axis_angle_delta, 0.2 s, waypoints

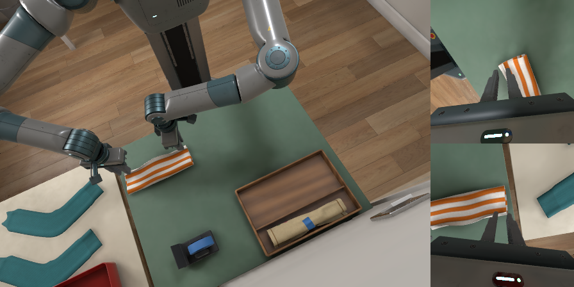R 420 -398 830, 0 0 -100, -35 -94 0, 23. L 416 -174 830, 0 0 -100, 96 -28 0, 19. Base. Camera 841 -117 1702, -39 6 -92, 41 91 -11

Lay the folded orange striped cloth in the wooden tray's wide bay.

right position: 0.8 -0.1 0.1; rotation: 0.00 -0.01 1.00 37.3; gripper: 2.6
left position: 0.9 0.2 0.1; rotation: -0.03 0.00 -1.00 13.7; gripper: 2.3
base: 0.0 0.0 0.0
